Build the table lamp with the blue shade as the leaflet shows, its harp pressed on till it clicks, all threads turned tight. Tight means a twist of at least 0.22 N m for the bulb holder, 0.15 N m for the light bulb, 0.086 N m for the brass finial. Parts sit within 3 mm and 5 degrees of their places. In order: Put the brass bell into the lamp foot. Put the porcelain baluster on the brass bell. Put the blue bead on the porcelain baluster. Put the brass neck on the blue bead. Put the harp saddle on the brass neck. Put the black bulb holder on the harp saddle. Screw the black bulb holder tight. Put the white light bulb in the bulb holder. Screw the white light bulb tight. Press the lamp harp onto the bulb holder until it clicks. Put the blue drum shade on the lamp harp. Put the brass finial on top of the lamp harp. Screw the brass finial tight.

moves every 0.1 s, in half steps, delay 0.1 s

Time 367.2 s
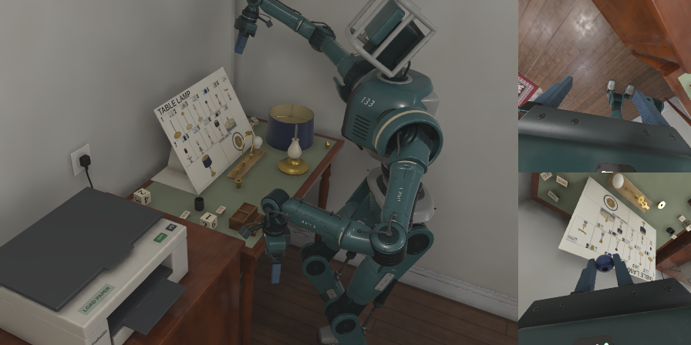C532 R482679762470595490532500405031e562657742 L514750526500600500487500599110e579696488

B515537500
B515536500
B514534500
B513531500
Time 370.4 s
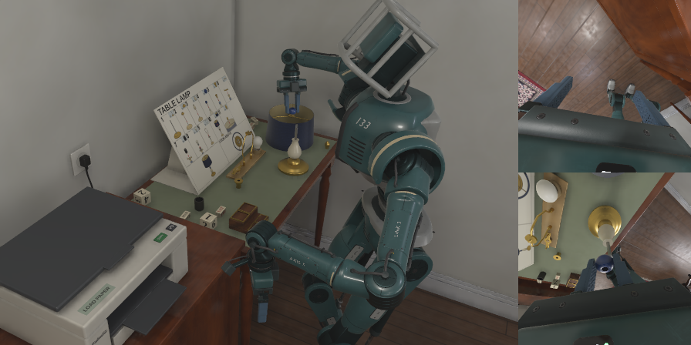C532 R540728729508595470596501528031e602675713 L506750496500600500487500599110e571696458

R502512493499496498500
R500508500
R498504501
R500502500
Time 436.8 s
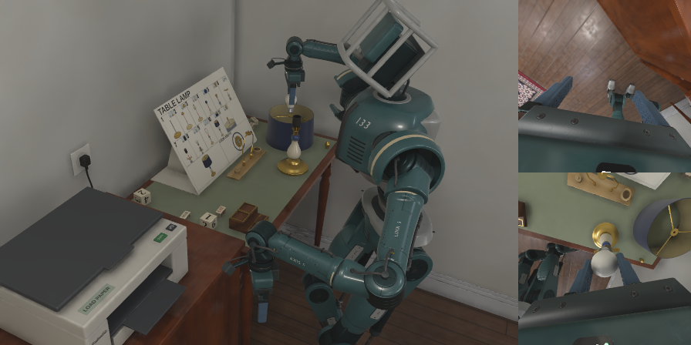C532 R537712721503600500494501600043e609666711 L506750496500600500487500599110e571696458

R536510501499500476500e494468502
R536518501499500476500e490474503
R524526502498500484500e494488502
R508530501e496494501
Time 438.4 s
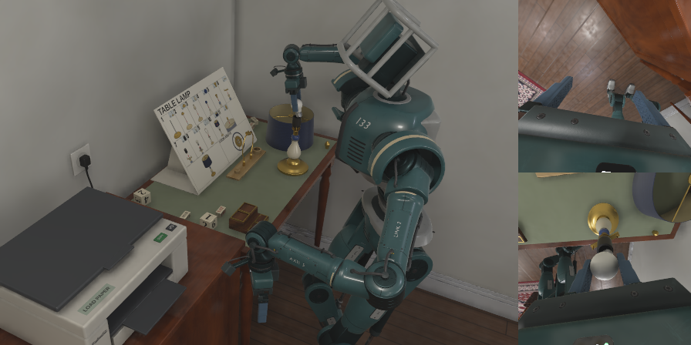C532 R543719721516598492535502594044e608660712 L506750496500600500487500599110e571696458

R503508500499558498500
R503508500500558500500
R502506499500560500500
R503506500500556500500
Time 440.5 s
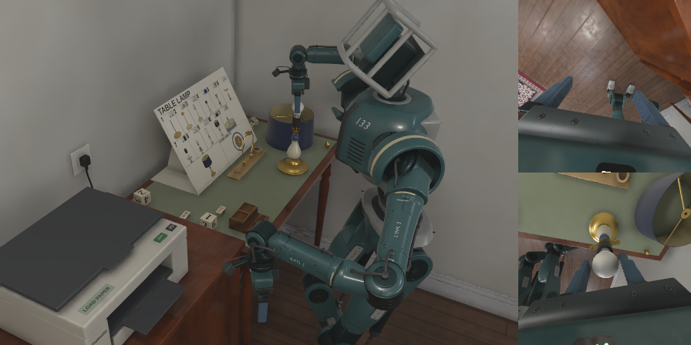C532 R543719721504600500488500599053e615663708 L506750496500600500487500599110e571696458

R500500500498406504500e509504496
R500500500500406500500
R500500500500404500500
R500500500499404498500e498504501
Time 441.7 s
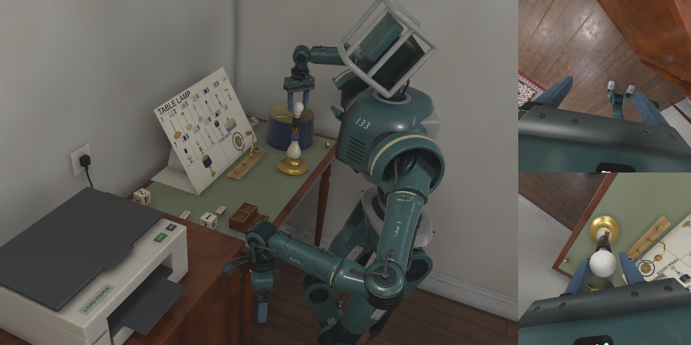C532 R543719721500600500411500454050e617663708 L506750496500600500487500599110e571696458

hold
R496500498500528500496e498506501
R496500498500574500500
R496502498500608500500e497506502
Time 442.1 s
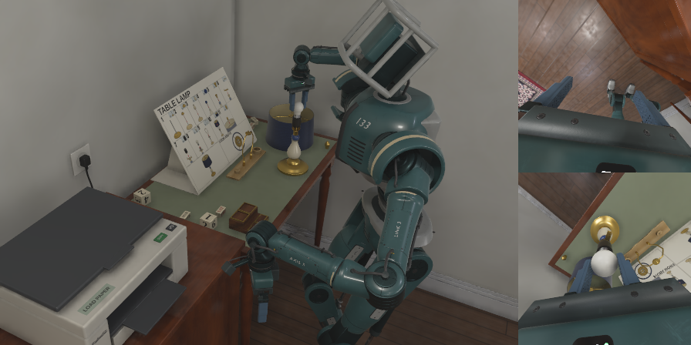C532 R544719722500600500410500456043e617663707 L506750496500600500487500599110e571696458

R496502498501620502500
R496502498501624502500
R496502498501624502500e500496500
R494502499500624503500
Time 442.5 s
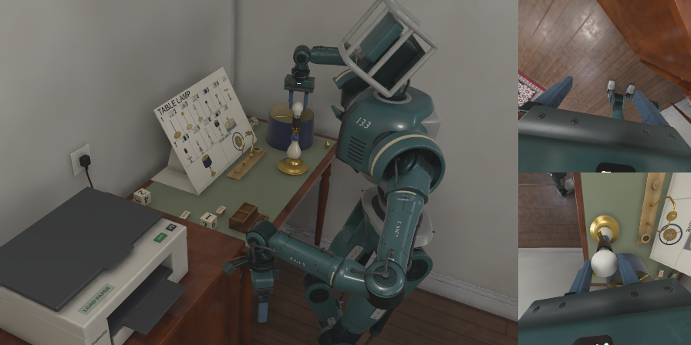C532 R544719722501600500411500545043e617663708 L506750496500600500487500599110e571696458

R494502499500624503500e498506501
R494502499501624502500
R494502499501622502500
R494502499502622503500e502500499
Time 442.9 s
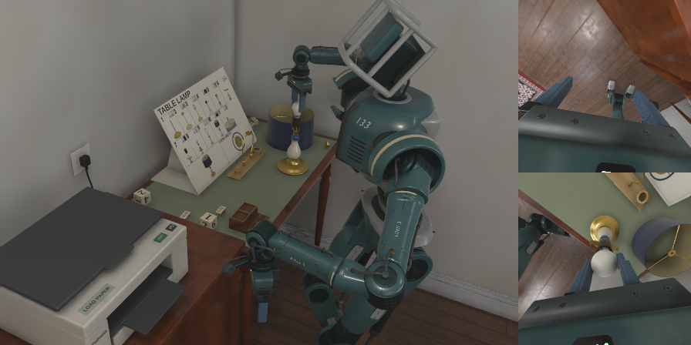C532 R544720721501600500467501594043e616663708 L506750496500600500487500599110e571696458

R494502499502624503500
R494502499502624503500e500506500
R494500499501624502500
R494500499501624502500
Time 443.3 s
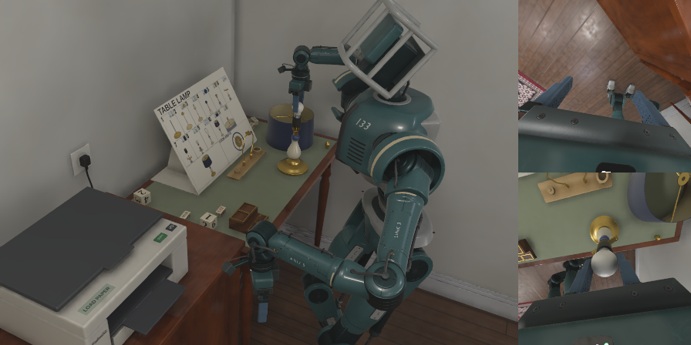C532 R544720721500600499551500586043e617663708 L506750496500600500487500599110e571696458

R494502499501624502500e500496500
R494502499501624502500
R496502498501624502500e500500500
R496502498501624502500
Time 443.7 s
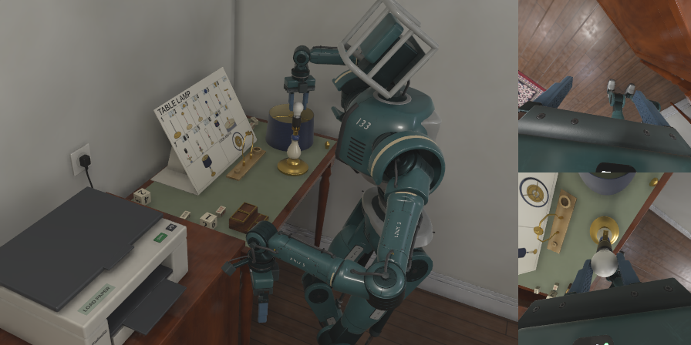C532 R544720721500600500599500516043e617662707 L506750496500600500487500599110e571696458

R496502498501624502500e500500500
R494500499501622502500
R494500499501622502500e498502501
R494500499501598502500
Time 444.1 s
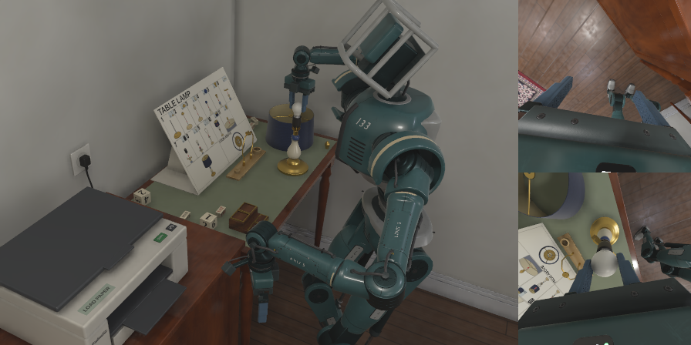C532 R544720721500600500576500435043e617661707 L506750496500600500487500599110e571696458

R494500499500552503500
hold
hold
R494500499501502502510
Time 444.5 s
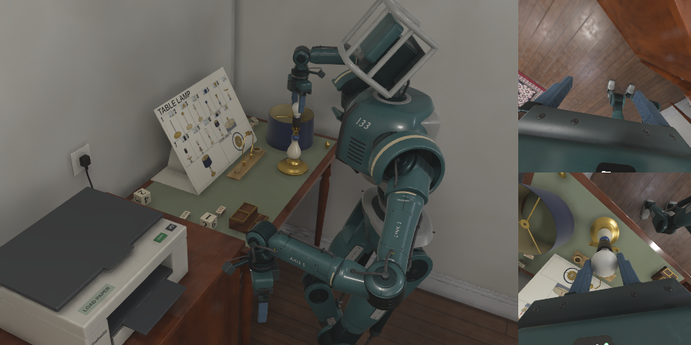C532 R544720721501600500541500409043e617661707 L506750496500600500487500599110e571696458

hold
hold
hold
R502500499500492500500
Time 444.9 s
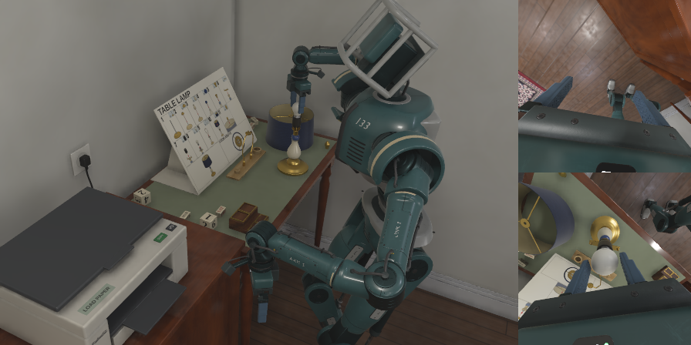C532 R543720721500600500540500409053e616661708 L506750496500600500487500599110e571696458

R503500500500452500500
R503500500500408500500e502506499
R503500500499384498500
R501500502499380498500e498508501
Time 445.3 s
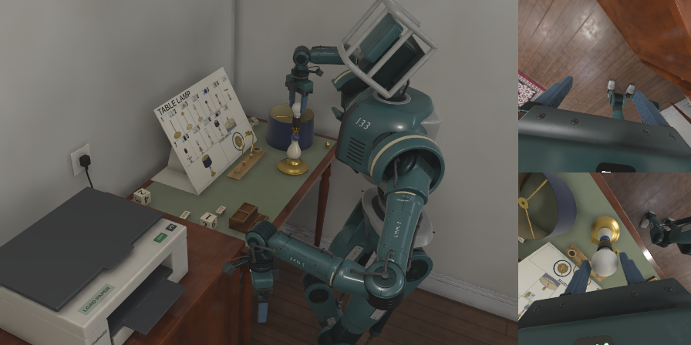C532 R543720721500600500568500427053e617661707 L506750496500600500487500599110e571696458

R500500500499380498500
R500500500500378500500
R500500500500378500500e502500499
R500500500499378498500
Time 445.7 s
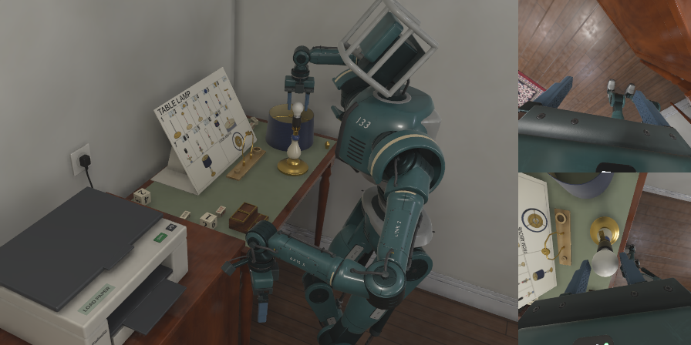C532 R543720721500600500600500505053e617662707 L506750496500600500487500599110e571696458

R500500500499380498500e498506501
R500500500500380500500
R500500500500380500500e500504500
R500500500499378498500
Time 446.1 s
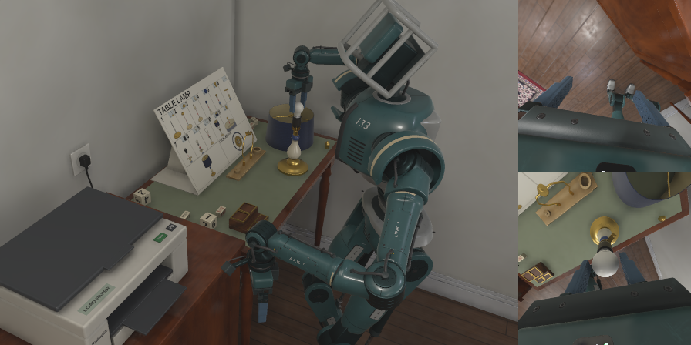C532 R543720721500600500560500580053e617662707 L506750496500600500487500599110e571696458

R500500500499378498500e498504501
R500500500500378500500
R500500500500380500500e504506499
R500500500500380500500
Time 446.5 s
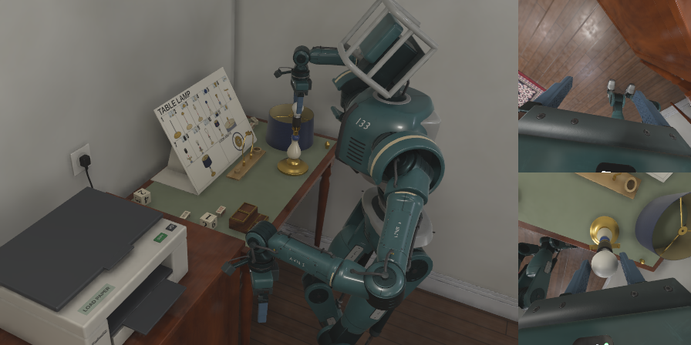C532 R543720721500600500477500597053e617663707 L506750496500600500487500599110e571696458

R500502500500378500500e500504500
R500500500500378500500
R500500500500380500500e500504500
R500500500502380499500
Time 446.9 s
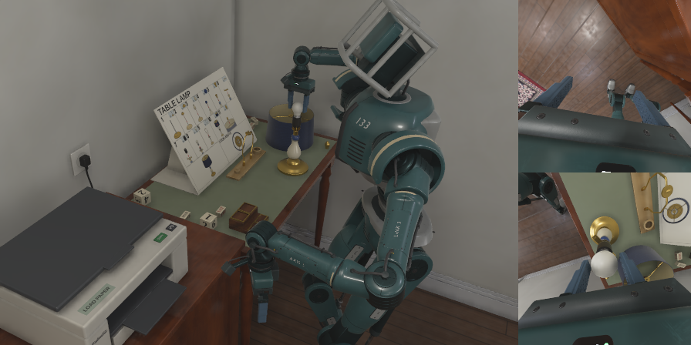C532 R543720721500600500406500535053e617663707 L506750496500600500487500599110e571696458

R500500500502378499500e500502500
R500498500500386500487
R500500500500428500500
R501500502500472500500
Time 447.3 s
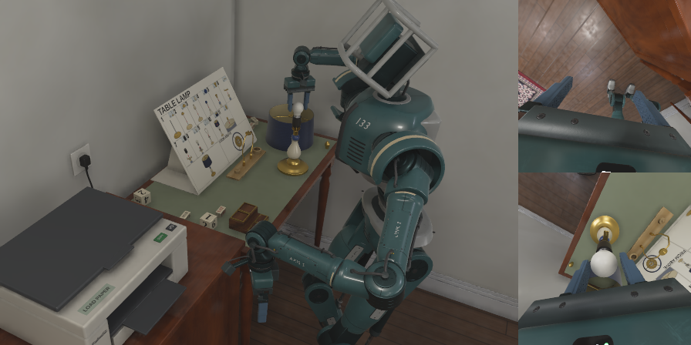C532 R543720721500600500408500462053e617663707 L506750496500600500487500599110e571696458

hold
R500500500500508500500
R499502498500550500500e498504501
R497502500500594500496
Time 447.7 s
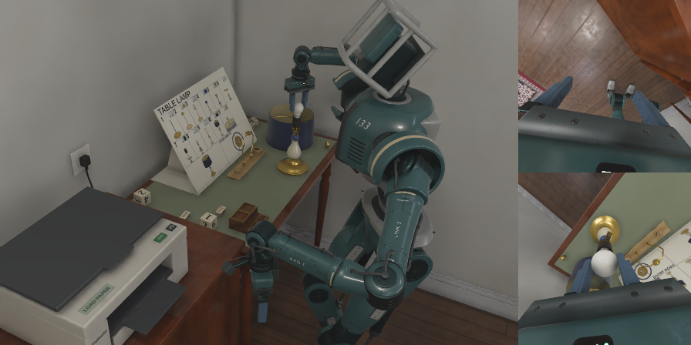C532 R544720721500600500410500455043e617663707 L506750496500600500487500599110e571696458

R498502501500616500500e498500501
R500502500501620502500
R500502500501622502500e500506500
R497502500501622502500
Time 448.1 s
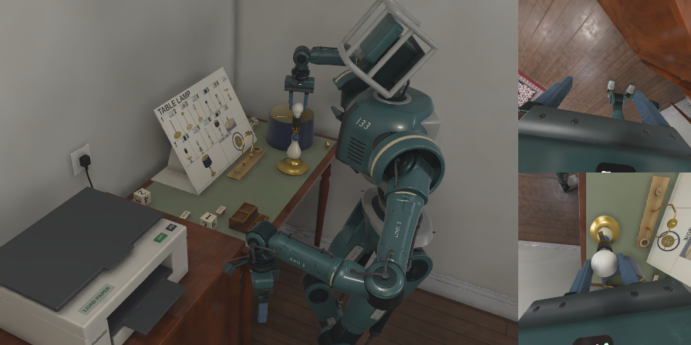C532 R544720721500600500403500525043e617663707 L506750496500600500487500599110e571696458

R497502500500622503500
R497502500500620503500e502498499
R498502501501620502500
R498502501501622502500e500504500
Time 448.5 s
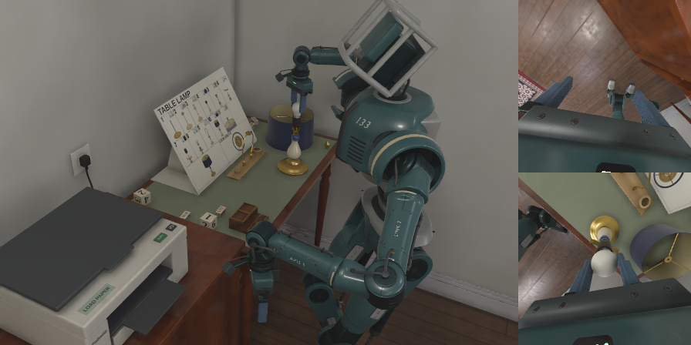C532 R544720721500600499457501590043e617663708 L506750496500600500487500599110e571696458

R498502501501622502500
R498502501503622500500
R497502500503622500500e500498500
R498502501503622500500
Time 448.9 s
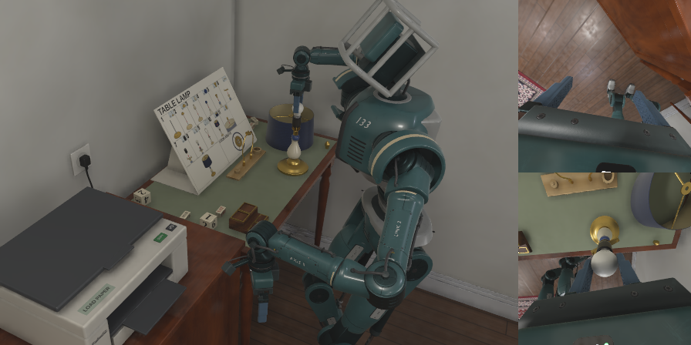C532 R544720721500600499542501591043e617662707 L506750496500600500487500599110e571696458

R500502500503620500500e502500499
R500502500503620500500
R498502501500622500500e498504501
R497502500500622500500
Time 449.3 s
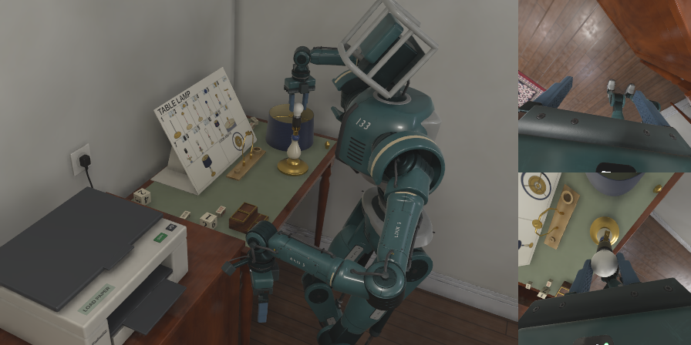C532 R544720721500600500597500526043e617662707 L506750496500600500487500599110e571696458

R497502500500622500500
R497502500500620500500e498500501
R498502501500620500500
R498502501501614502500
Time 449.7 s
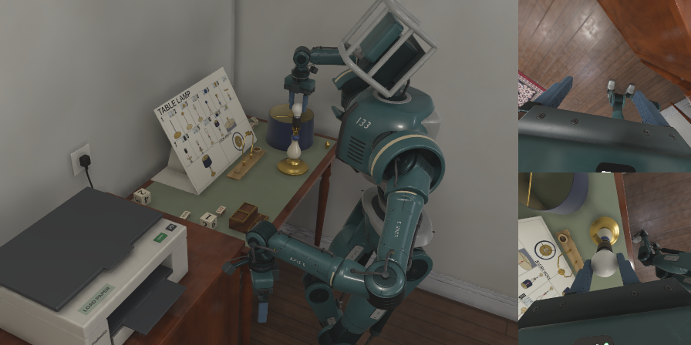C532 R544721721500600500582500442043e617662707 L506750496500600500487500599110e571696458

R498502501501574502500
Re500508500
R497500500500504500500
hold
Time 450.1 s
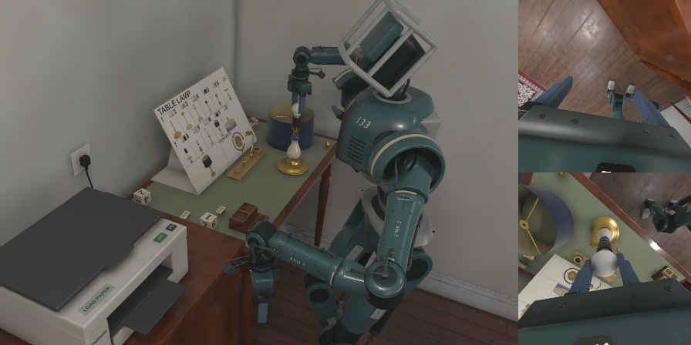C532 R544721721500600500540500408043e617662707 L506750496500600500487500599110e571696458

hold
R498500501501500502510
hold
hold
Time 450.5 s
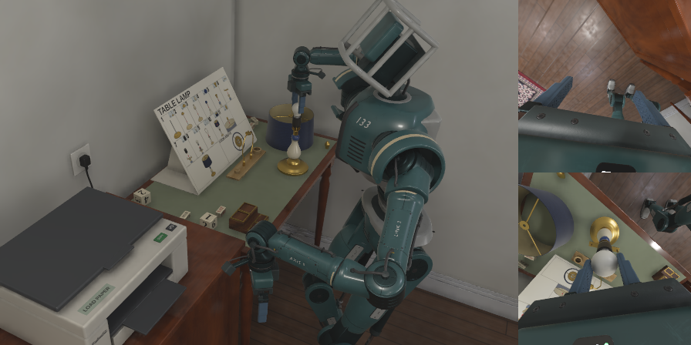C532 R544721721500600500539500408046e617662707 L506750496500600500487500599110e571696458

hold
R502500499500490500500
R502500499499450498500
R502500499499408498500
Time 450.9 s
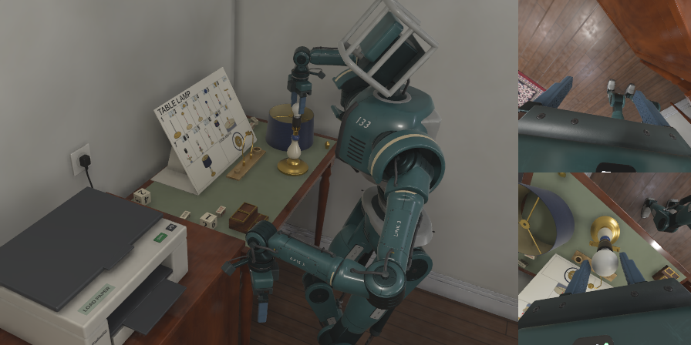C532 R543721721499600500542500409053e617662707 L506750496500600500487500599110e571696458

R500500500500384500500e502500499
R500500500500380500500
R500500500500378500500e500506500
R500500500499378498500
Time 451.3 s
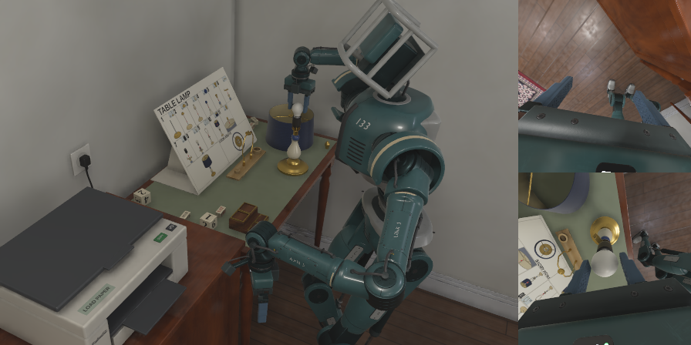C532 R544721721500600500596500472053e617662707 L506750496500600500487500599110e571696458

R500502500499380498500e503506500
R500502500500380500500
R500500500500378500500e500506500
R501498502502378499500
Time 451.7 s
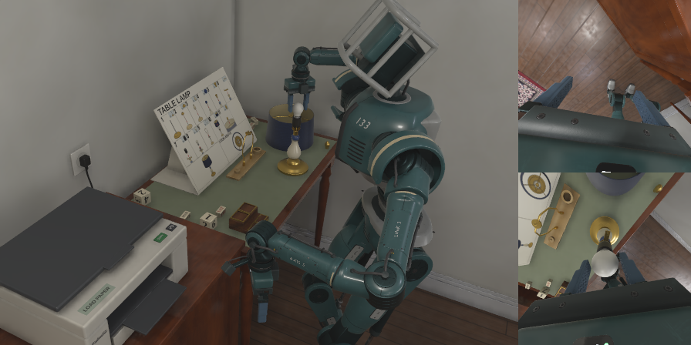C532 R543721721500600500589501546053e617663707 L506750496500600500487500599110e571696458

R500500500500378500500e500504500
R500500500499380498500
R500500500499380498500e498502501
R500500500500378500500
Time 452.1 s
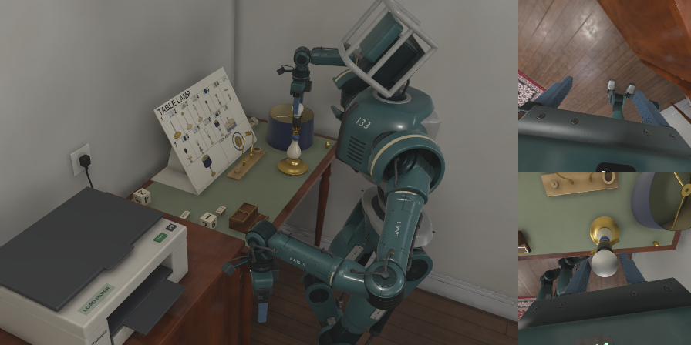C532 R544721721500600500521500598053e617663707 L506750496500600500487500599110e571696458

R500500500500378500500e500504500
R500500500502380499500
R500500500500380500500e500504500
R500500500500378500500
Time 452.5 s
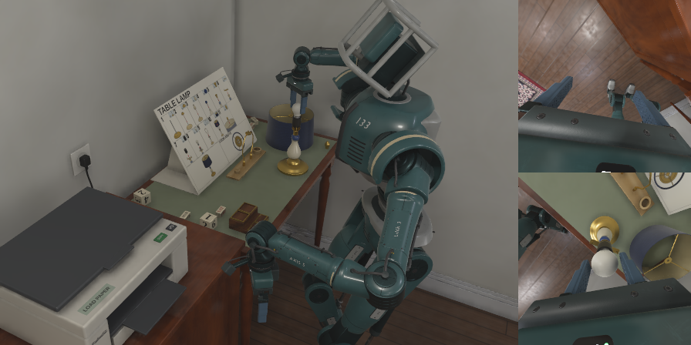C532 R544721721500600500438500579053e617663707 L506750496500600500487500599110e571696458

R500500500500378500500e500504500
R500500500500378500500
R500500500499380498500e498504501
R500500500500388500487
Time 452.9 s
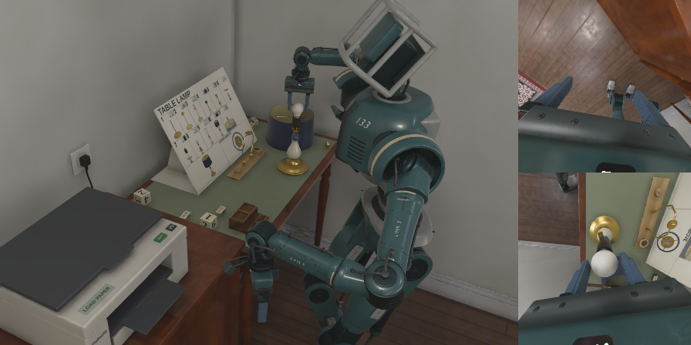C532 R544721721500600500400500502053e617663707 L506750496500600500487500599110e571696458

R500500500500428500500
R500500500500472500500
hold
R500500500500508500500
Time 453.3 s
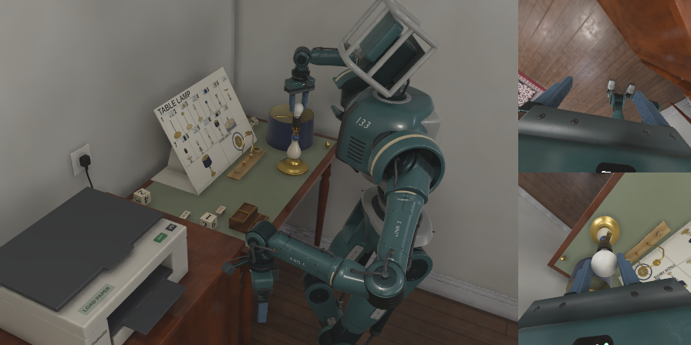C532 R544721721500600500413500451043e617663707 L506750496500600500487500599110e571696458

R500500500500548500496
R500500500500592500500e500502500
R500500500500616500500
R500500500500622500500e500500500
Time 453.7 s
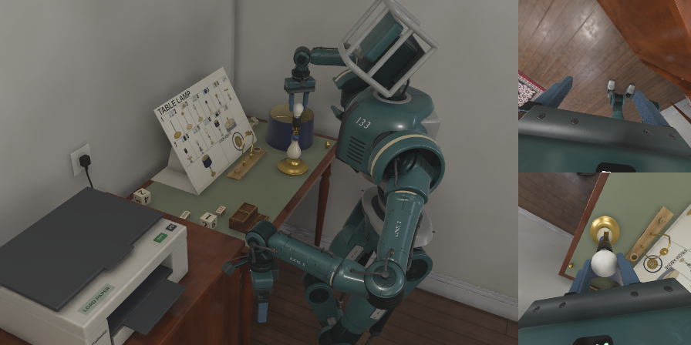C532 R544721721500600500402500482043e617663707 L506750496500600500487500599110e571696458

R500500500500622500500
R500500500502622499500e503502500
R500500500502620499500
R500500500501620502500e502500499
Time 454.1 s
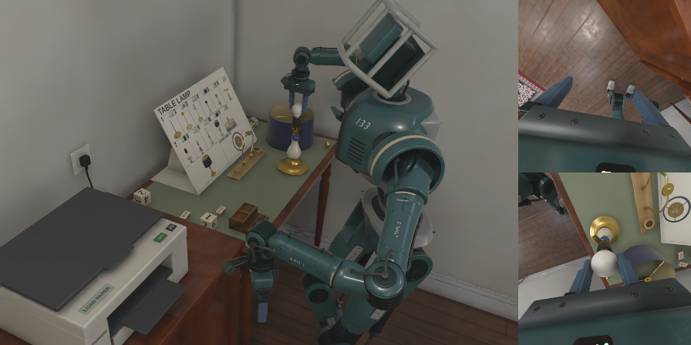C532 R544721721500600500423500564043e617663707 L506750496500600500487500599110e571696458

R500500500501622502500
R500500500501622502500e500504500
R500500500501622502500
R500500500501622502500
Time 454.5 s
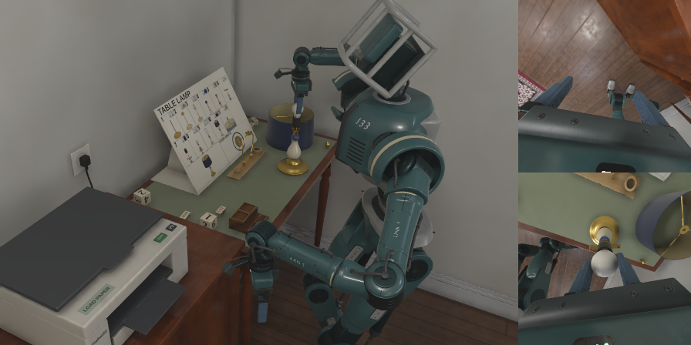C532 R544721721500600500500500600043e617663707 L506750496500600500487500599110e571696458

R500500500502620499500e498502501
R500500500502620499500
R500500500502622499500
R500500500502622499500e498500501
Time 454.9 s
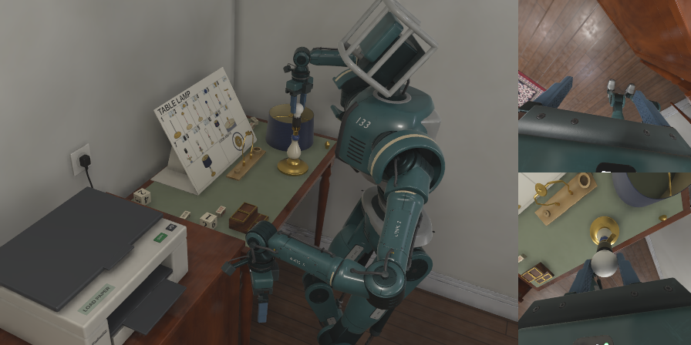C532 R544721721500600499577501564043e617663707 L506750496500600500487500599110e571696458

R500500500500622500500
R500500500500622500500
R500500500502620499500e498498501
R500500500502620499500
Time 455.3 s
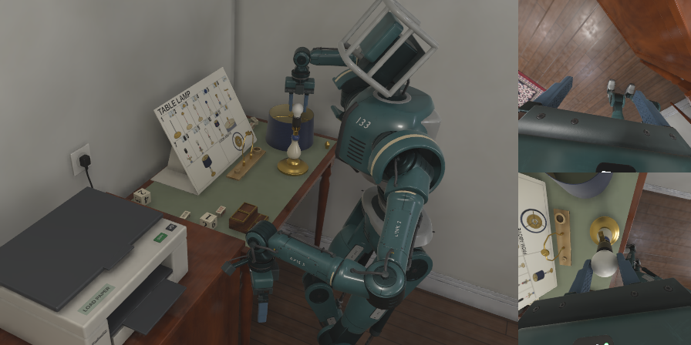C532 R544721721500600499598500482043e617662707 L506750496500600500487500599110e571696458

R500500500500622500500
R500500500501614502500e502498499
R500500500501572502500
R500500500500528500500
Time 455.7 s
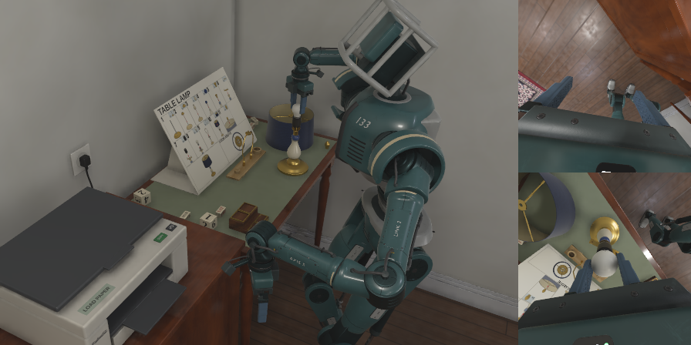C532 R544721721500600500545500411043e617662707 L506750496500600500487500599110e571696458

hold
hold
R500500500500500500510
hold
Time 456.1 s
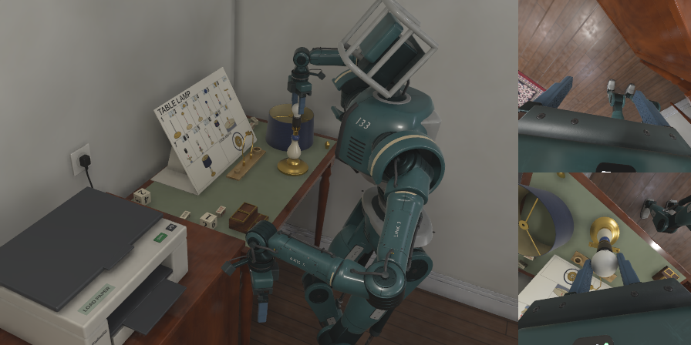C532 R544721721500600500540500408043e617662707 L506750496500600500487500599110e571696458

hold
hold
R500500500500492500500
R500500500500452500500
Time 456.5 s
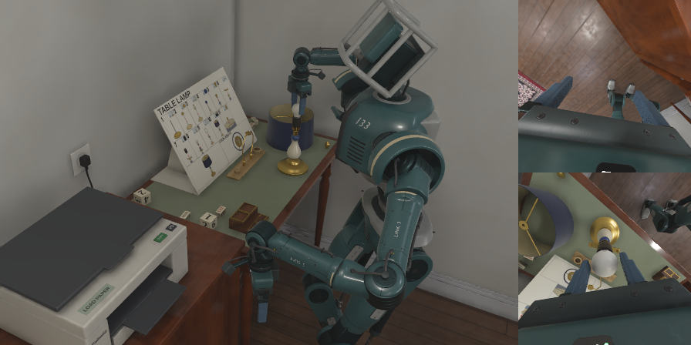C532 R544721721500600500540500408053e617662707 L506750496500600500487500599110e571696458

R500500500500408500500e500504500
R500500500500384500500
R500500500500378500500e500506500
R500500500500378500500
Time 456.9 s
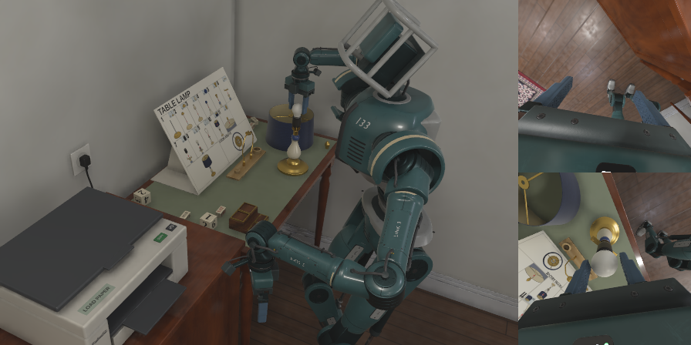C532 R544721721500600500582500443053e617662707 L506750496500600500487500599110e571696458

R500500500500380500500e502500499
R500500500499380498500
R500500500499378498500e498504501
R500500500500378500500
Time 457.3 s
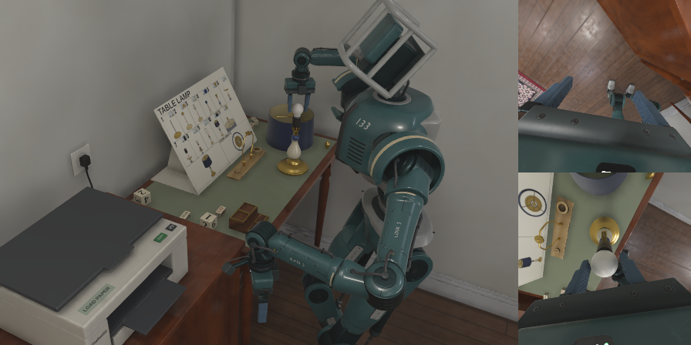C532 R544721721500600500597500526053e617662707 L506750496500600500487500599110e571697458

R500500500500378500500e500502500
R500500500502380499500
R500500500500380500500e500506500
R500500500499378498500
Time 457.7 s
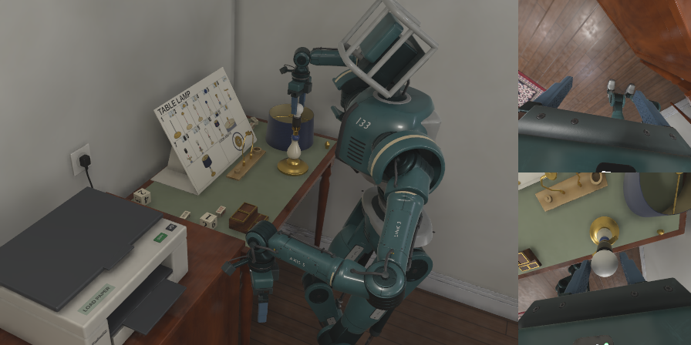C532 R544721721500600500532500595053e617663707 L506750496500600500487500599110e571696458

R501500502499378498500e498504501
R500500500502378499500
R500500500500380500500e500504500
R500500500500380500500
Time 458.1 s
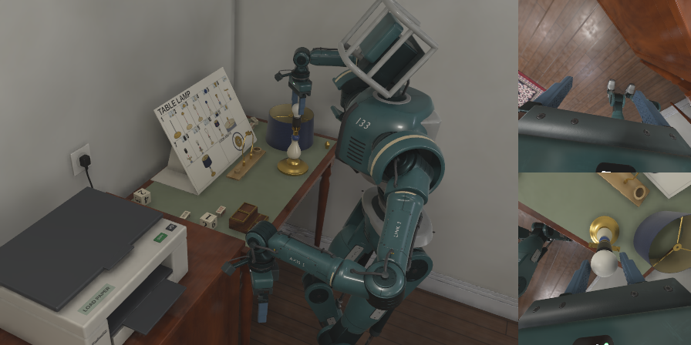C532 R544721721500600500447500585053e617663707 L506750496500600500487500599110e571696458

R500500500500380500500e500504500
R500500500500378500500
R500500500499378498500e498504501
R500500500500378497500
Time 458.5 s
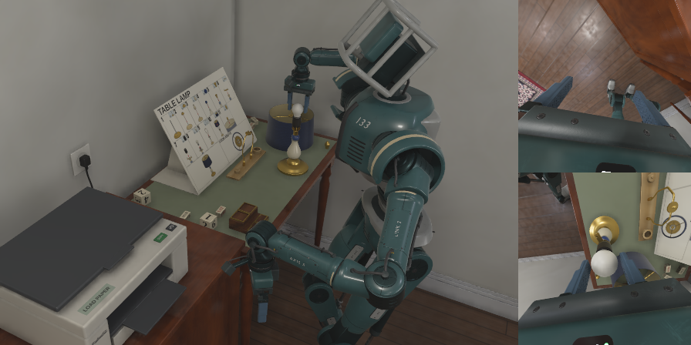C532 R544721722499600500403500525053e617663707 L506750496500600500487500599110e571696458

R500500500500388500487
R500500500500428500500
R502500499500472500500
R500500500
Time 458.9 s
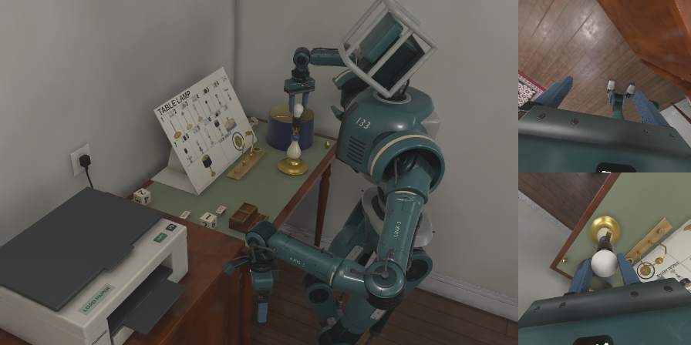C532 R544721721500600500413500451043e617663707 L506750496500600500487500599110e571696458

R500500500500508500500
R500500500500548500496e500504500
R500500500500594500500
R500500500500616500500e504504499
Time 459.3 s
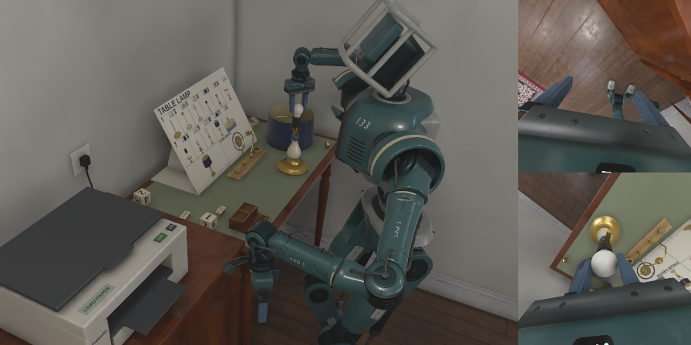C532 R544721721500600500407500463043e617663707 L506750496500600500487500599110e571696458

R500500500501620502500
R500500500501622502500e500504500
R500500500501622502500
R500500500501622502500e500504500
